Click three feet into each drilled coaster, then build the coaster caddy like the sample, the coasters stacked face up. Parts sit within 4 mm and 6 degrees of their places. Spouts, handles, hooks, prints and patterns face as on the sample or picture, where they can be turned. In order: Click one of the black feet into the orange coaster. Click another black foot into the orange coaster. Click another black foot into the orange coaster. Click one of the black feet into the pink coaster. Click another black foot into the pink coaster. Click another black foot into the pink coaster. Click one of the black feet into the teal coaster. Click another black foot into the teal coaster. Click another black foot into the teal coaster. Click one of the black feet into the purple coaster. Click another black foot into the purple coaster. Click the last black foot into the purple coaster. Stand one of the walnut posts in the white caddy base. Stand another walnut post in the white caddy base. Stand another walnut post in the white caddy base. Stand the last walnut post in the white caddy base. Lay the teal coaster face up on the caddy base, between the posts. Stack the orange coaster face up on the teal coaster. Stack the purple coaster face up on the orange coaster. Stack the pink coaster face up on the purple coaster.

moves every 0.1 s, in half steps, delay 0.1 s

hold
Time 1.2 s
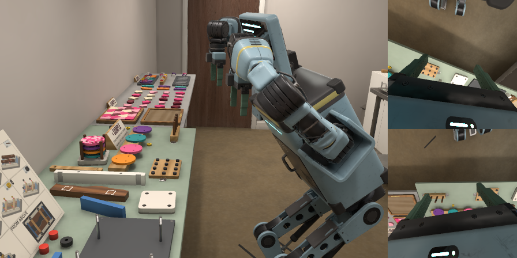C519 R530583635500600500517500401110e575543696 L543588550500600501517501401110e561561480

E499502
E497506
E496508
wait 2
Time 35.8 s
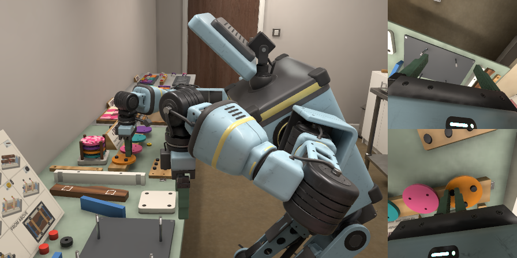C519 R443646585500600500495500400012e496599640 L500608428500600500510500400110e559581388

R500498500500500500513
hold
hold
hold
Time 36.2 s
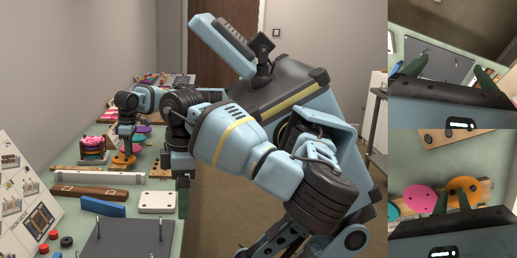C519 R443645585500600500495500400025e496599640 L500608428500600500510500400110e559581388

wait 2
R500488500
R506476497
R526468484
R550470470
R570478457
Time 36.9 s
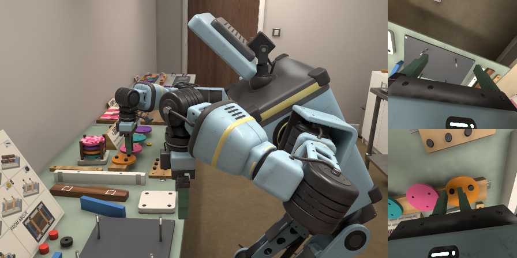C519 R447640583500600500495500400025e497598640 L499608428500600500510500400110e559581388

R586492451e503498506
R588516450e503506504
R578534454
R554550468
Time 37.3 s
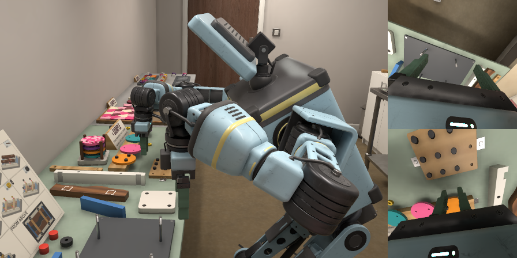C519 R465641572500600500495500400025e497599641 L500608428500600500510500400110e559581388

R528558484
R511548494
R504530497
R500514500
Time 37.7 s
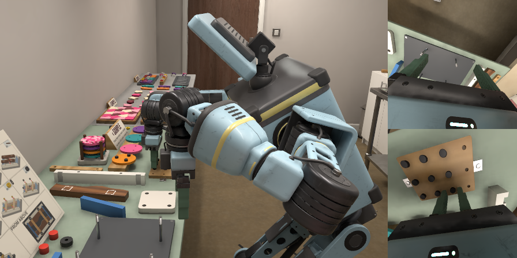C519 R470651569500600500495500400025e498604640 L499608428500600500510500400110e559581388

hold
hold
hold
R500500500500500500475
hold
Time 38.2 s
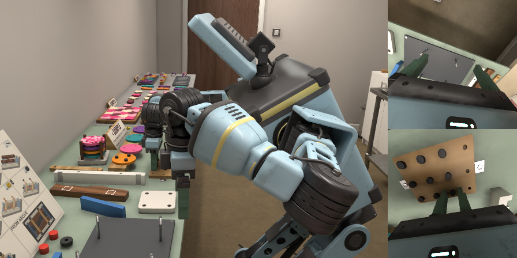C519 R470652569500600500495500400024e498604640 L500608428500600500510500400110e559581388

hold
hold
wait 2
R500490500
R498476500
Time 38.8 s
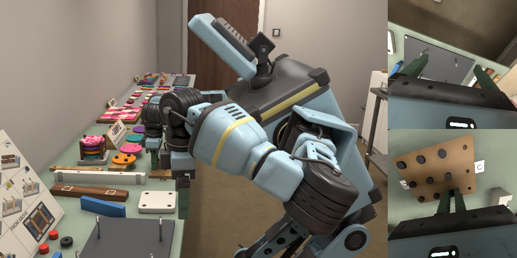C519 R470652569500600500495500400012e498604640 L500608428500600500510500400110e559581388

R495456505
R488442512
R471442533
R453450552
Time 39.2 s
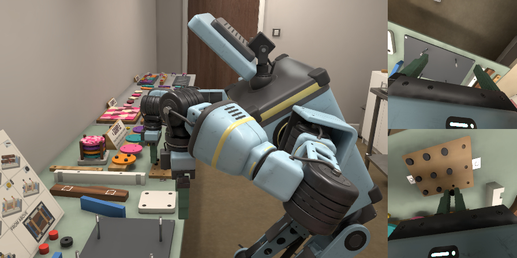C519 R468642571500600500495500400012e498599642 L500608428500600500510500400110e559581388

R441468566e513476522
R432486571e516480524
R432498573
R432500573
